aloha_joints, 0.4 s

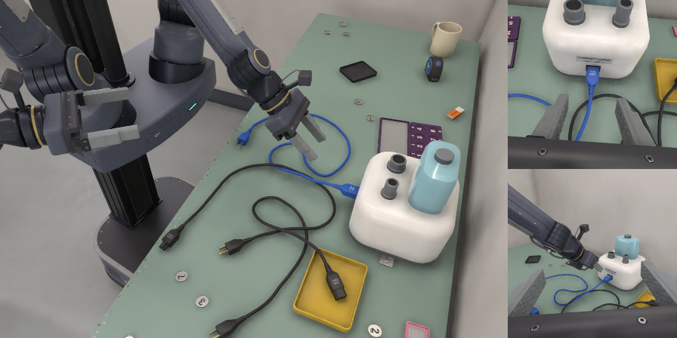R joints 52 -2 -1 127 66 89 36, 342 -264 355, 60 80 -7, 80 -59 8, 110. L joints -65 61 -50 103 141 -9 83, 564 26 161, 69 13 -71, 17 -98 -1, 54. Torso joints 539. Camera 814 -590 782, -38 57 -73, 83 55 -1
[-1.138, 1.060, -0.871, 1.799, 2.455, -0.159, 1.445, 0.49, 0.914, -0.027, -0.015, 2.210, 1.151, 1.559, 0.620, 1.00, 0.539]

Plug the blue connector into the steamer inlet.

[-1.179, 1.008, -0.873, 1.829, 2.458, -0.199, 1.430, 0.49, 0.914, -0.028, -0.015, 2.209, 1.152, 1.559, 0.623, 1.00, 0.538]
